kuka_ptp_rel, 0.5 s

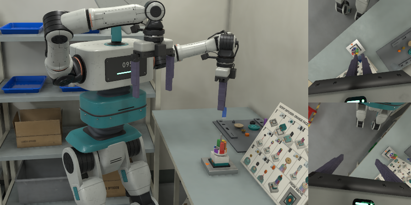R joints 133 22 -104 84 -51 98 -120, 431 -93 1166, 0 0 -100, 0 100 0, 128. L joints 113 55 -97 106 106 -98 83, 429 262 1036, -1 0 -100, -52 86 1, 15. Torso joints 351. Base. Camera 1350 -830 1514, -74 60 -31, 62 78 1

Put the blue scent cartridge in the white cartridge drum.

R: PTP_REL {A1 -0.12, A2 0.21, A3 -0.08, A4 0.43, A5 -0.12, A6 -0.30, A7 0.11}
L: PTP_REL {A1 -4.32, A2 -4.30, A3 -2.50, A4 1.83, A5 -3.50, A6 6.03, A7 2.92}
L: GRIP(6.8)
SET_torso({t1 2.2})
